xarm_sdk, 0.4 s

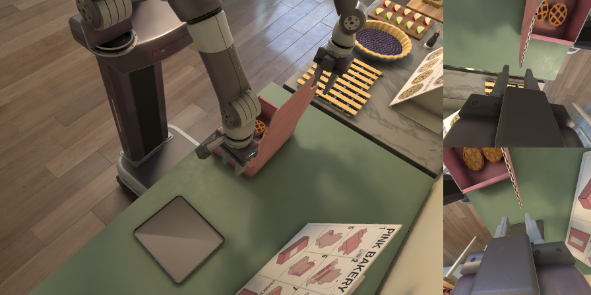R 496 -194 168, -1 8 -100, 99 -12 -2, 35. L 513 208 170, -1 -14 -99, -100 1 1, 35. Base. Camera 734 -599 876, -34 48 -81, 76 64 7
right.set_servo_cartesian([495.6, -194.2, 167.6, -179.1, -4.4, 83.2])
right.set_gripper_position(315)
left.set_servo_cartesian([513.3, 207.6, 169.9, 179.7, -8.3, -90.5])
left.set_gripper_position(316)
base.move(0.0, 0.0, 0.0)

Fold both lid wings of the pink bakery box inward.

right.set_servo_cartesian([514.2, -184.4, 170.8, -179.8, -8.3, 90.4])
left.set_servo_cartesian([513.1, 208.0, 170.2, 179.6, -8.3, -90.5])
base.move(0.0, -0.2, 0.0)
